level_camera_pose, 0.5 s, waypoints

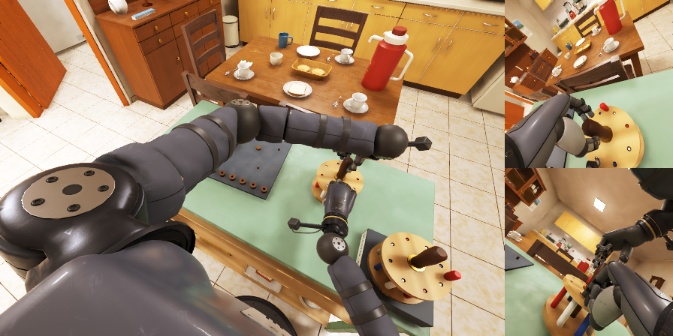R 251 580 367, 25 67 70, 23 -74 63, 0, tips 21 44 80, 17 48 124, 6 44 75, -10 40 66, -23 39 60. L 295 514 418, 1 100 0, 1 0 -100, 36, tips 15 -21 125, 24 -72 126, 6 -72 125, -10 -41 66, -21 -39 60. Base. Head 39 52. Camera 674, 0 79 61, 100 0 0
R563645342525567570523426563000t500500500i500500500m500500500r500500500l500500500 L574629354501600500501500400036t500500500i500500500m500500500r500500500l500500500 B500500500 E500500

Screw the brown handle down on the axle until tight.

Ri500497499m500499500r500500501l500499501 L574629354500600500566500425011t500492500i500510500m500507500
